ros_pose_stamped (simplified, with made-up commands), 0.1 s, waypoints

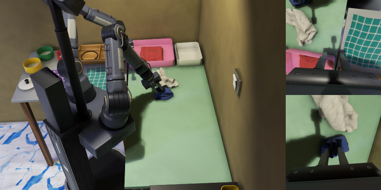R 460 -82 52, 40 -23 -89, 77 -45 46, 26. L 462 193 162, 11 -9 -99, -76 64 -14, 39. Base. Camera -557 -1117 1368, 48 56 -68, 72 -69 -6
right_pose: {position: {x: 0.4598, y: -0.0816, z: 0.0523}, orientation: {x: 0.843, y: 0.484, z: 0.117, w: 0.204}}
right_gripper: {position: 0.0259}
left_pose: {position: {x: 0.4625, y: 0.1931, z: 0.1621}, orientation: {x: -0.420, y: 0.905, z: -0.063, w: 0.030}}
left_gripper: {position: 0.0387}
base: {forward: 0.0000, left: 0.0000, turn_left: 0.000}

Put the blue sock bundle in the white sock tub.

right_pose: {position: {x: 0.4492, y: -0.0765, z: 0.0560}, orientation: {x: 0.844, y: 0.486, z: 0.114, w: 0.199}}
left_pose: {position: {x: 0.4624, y: 0.1929, z: 0.1622}, orientation: {x: -0.421, y: 0.905, z: -0.059, w: 0.026}}
base: {forward: 0.0000, left: 0.0001, turn_left: -0.001}
